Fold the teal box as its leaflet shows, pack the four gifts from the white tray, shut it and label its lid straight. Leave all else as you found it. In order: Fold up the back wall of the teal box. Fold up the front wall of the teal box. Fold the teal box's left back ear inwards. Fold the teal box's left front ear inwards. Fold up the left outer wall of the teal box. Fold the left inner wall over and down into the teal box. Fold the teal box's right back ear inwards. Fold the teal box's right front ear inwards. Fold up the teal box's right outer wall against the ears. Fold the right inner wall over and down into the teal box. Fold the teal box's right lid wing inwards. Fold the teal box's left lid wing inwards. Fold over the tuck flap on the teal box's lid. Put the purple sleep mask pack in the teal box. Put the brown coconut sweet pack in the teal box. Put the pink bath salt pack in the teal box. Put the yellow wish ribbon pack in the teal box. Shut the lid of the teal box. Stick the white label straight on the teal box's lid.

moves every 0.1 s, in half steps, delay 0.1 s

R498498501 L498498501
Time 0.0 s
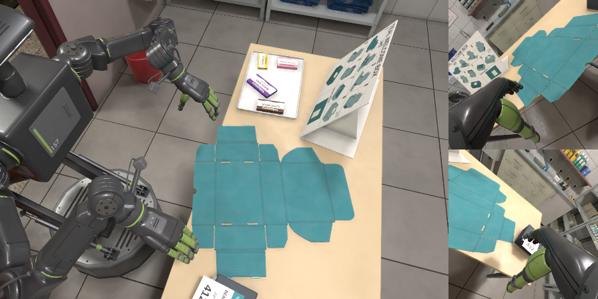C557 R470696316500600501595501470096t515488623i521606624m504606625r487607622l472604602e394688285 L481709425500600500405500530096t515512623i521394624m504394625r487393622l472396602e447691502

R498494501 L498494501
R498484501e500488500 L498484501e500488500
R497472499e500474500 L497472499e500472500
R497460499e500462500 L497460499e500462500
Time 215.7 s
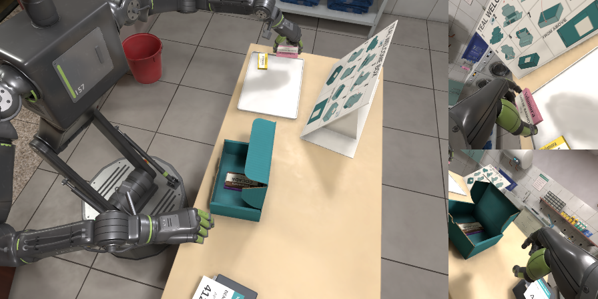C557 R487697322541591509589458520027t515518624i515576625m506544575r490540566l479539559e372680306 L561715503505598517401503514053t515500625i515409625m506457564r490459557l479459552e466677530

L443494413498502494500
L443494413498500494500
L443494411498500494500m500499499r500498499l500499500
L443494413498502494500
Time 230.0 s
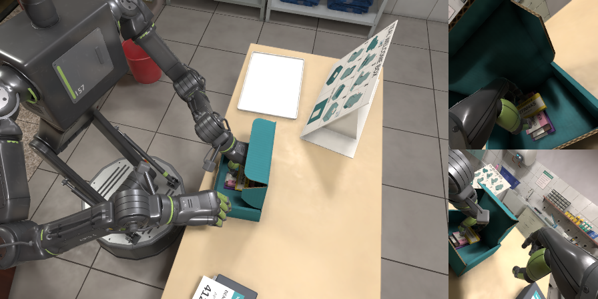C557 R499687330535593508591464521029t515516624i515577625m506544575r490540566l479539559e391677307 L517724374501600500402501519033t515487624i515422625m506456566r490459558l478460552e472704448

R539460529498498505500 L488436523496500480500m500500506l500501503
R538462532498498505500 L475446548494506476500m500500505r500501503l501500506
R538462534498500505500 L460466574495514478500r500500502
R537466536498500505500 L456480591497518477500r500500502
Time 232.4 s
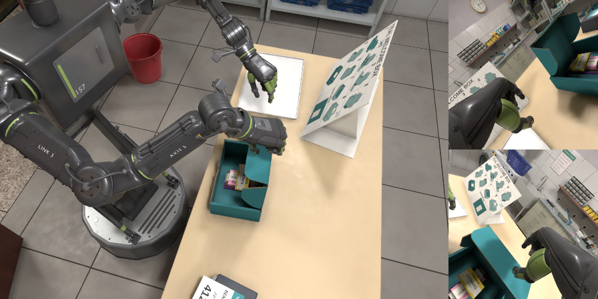C557 R530677367514599503597486519029t515516624i515577625m506544575r490540566l479539559e434660332 L536705437522595478434531568027t515482624i515425625m506457574r490460566l479461559e473662532

R496556500e492524497
R489550500500498496500t500503500i500497500e485528491
R475544502502500490500t500509499i500493499m500500498r500500499l500500499
R457536505504500483500t501513498i501488498m500500497r500500497l500500497
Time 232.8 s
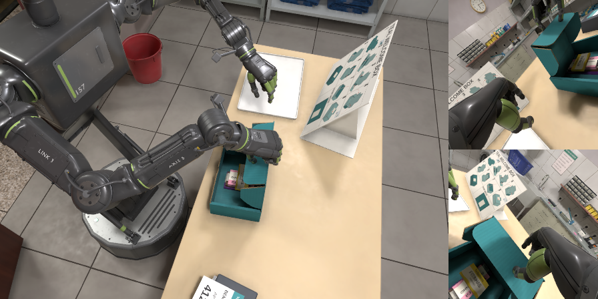C557 R527688367517598503597483519025t515519624i515574625m506544574r490540566l479539559e430668330 L536704437522595478434531568027t515482624i515425625m506457574r490460566l479461559e473662532

R440530508505500476500t501514497i501487497m500500497l501500497
R433528511506500473500t501509499i501491499m500500497r500500497
R433532511505500476500t501505499i501494499m500500497r500500497l501501498
R439540509504498479500t500503500m500500497l500500498
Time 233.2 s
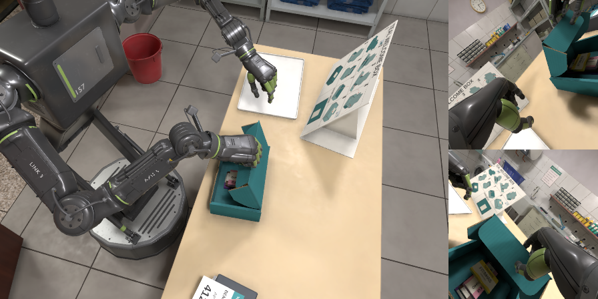C557 R515693370535594507592465518013t516527623i516568624m506544570r490540562l479539556e415681323 L535704437522595478434531568027t515482624i515425625m506457574r490460566l479461559e473662532

R445548508504498479500t499500500i500498500m500500497r500500497l500500498
R449554507505500476500i500499500m500500499r500500499
R453558507506500473500t500501500i500501500m500500502r500500501l500500501
R459560505506500469500t499496501i499503501m500500506r500502505l500500506
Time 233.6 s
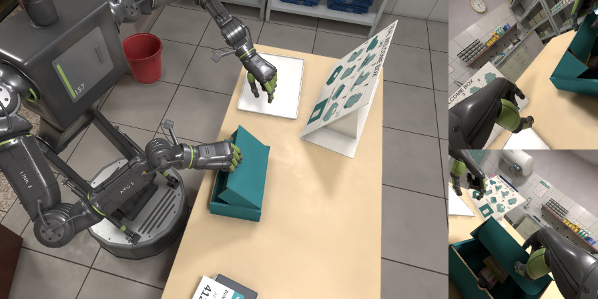C557 R505703372551585510584448516015t515526623i516569624m506544568r490540560l479540554e398695323 L536704437522595478434531568027t515482624i515425625m506457574r490460566l479461559e473662532

R465560504507500466500t499495501i499503501m500500506
R475546502503500472500t500498501i500502501r500500504
R487524499501500487500t501505499i501496499m500500501r500499501l501500500
Rt501508499i501493499m500500497r500499498l500500497
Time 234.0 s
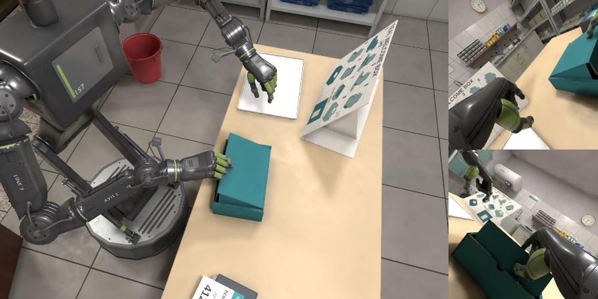C557 R500712372566574513573433514020t515523624i515573625m506544574r490541565l479539560e384706329 L536704437522595478434531568027t515482624i515425625m506457574r490460566l479461559e473662532

R499500498t500508499
Ri501493499m500500497r500500497
Ri501493499m500500497r500500497l500500498
hold
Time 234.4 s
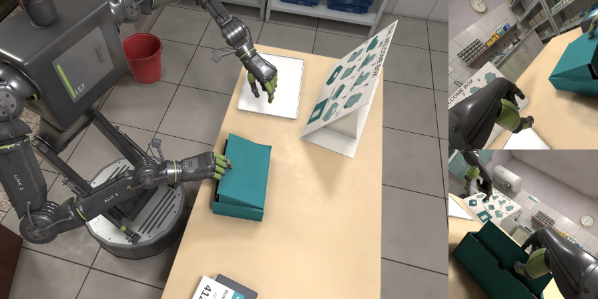C557 R501712372566574513573433514016t516527624i515571625m507544570r491540562l478539556e384706329 L536704437522595478434531568027t515482624i515425625m506457574r490460566l479461559e473662532

R497500497500500504500t500502500i500497500m500500499r499500500
R495500493497498512500t500499500i500501500m500500502r500500502l500500501
R494500492496498517500t500496500i500503500
R494500492497500519500t500495500i500504500
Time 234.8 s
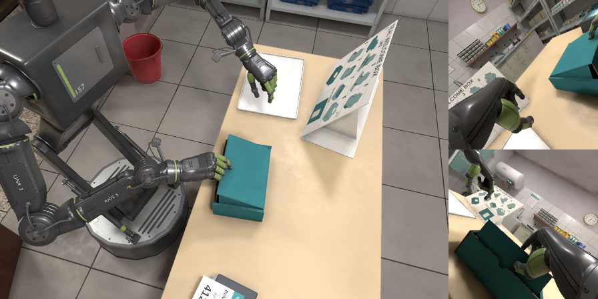C557 R500713371560579512577439516018t516526624i515574625m507544570r490540562l478539556e386702326 L536704437522595478434531568027t515482624i515425625m506457574r490460566l479461559e473662532

R494500492497500519500t499485500i500512500m500500502r500500502l500500502
R494500492495500519500t500495500i500504500m500500502
R491508495495500519500t500488500i500513499m500500502r500500502
R487518499496500521500t500492500i500510499m500500502r500500502l501500501
